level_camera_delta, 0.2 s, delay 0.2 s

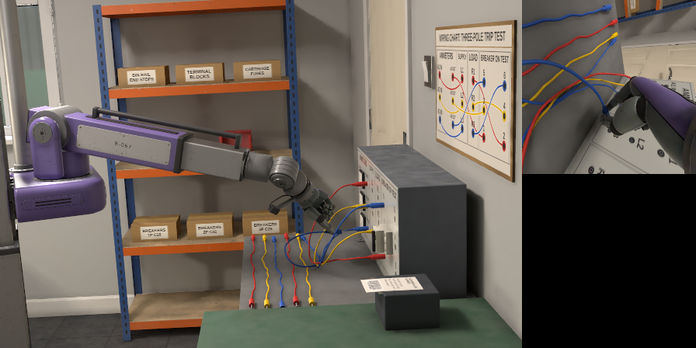R 164 505 1859, 64 75 -16, 5 17 98, 0, tips 15 40 122, 16 62 122, 7 32 70, -8 28 64, -17 31 57. Base. Camera 1391, -1 18 98, 100 5 0

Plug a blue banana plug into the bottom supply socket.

R539523506500494500501t502514494i501489498m500500500r499500498l501500501 B500500500
